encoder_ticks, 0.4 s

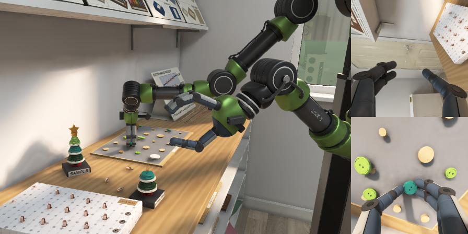R joints -2 36 53 -40 -82 -96, 688 -268 827, 1 0 -100, -21 98 0, 21, tips 0 -19 144, 12 19 147, -12 19 146. L joints 15 -16 144 0 -85 0, 507 337 1093, 96 26 -13, -13 -3 -99, 53, tips 0 35 145, 12 -35 146, -12 -35 146. Torso joints 641. Base. Camera 512 907 1265, -1 -96 -26, -100 0 4
2023,2453,2646,1594,1116,956,21,0,-19,144,12,19,147,-12,19,146,2223,1868,3684,2050,1078,2045,53,0,35,145,12,-35,146,-12,-35,146,641,0,0,2048

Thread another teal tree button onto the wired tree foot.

1980,2408,2788,1611,1073,846,6,0,-5,139,12,6,142,-12,6,142,2224,1868,3684,2051,1078,2045,53,0,36,145,12,-34,146,-12,-34,146,641,0,0,2048
